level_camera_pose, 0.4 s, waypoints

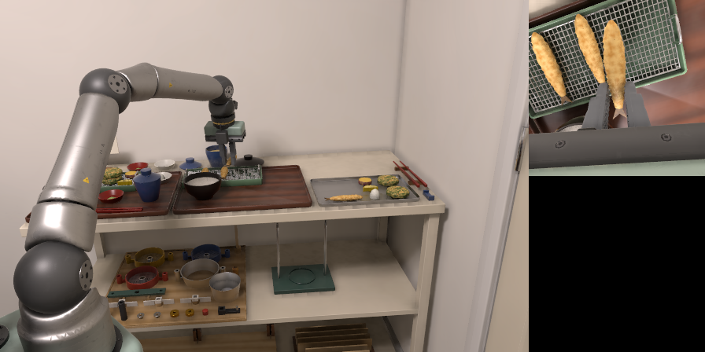R -123 428 1218, 4 98 17, 98 -1 -18, 17. Base. Camera 1333, -1 37 93, 100 4 0
R469607554504598517598499482017 B500500500

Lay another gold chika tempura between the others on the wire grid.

R457614559499599517600500504015
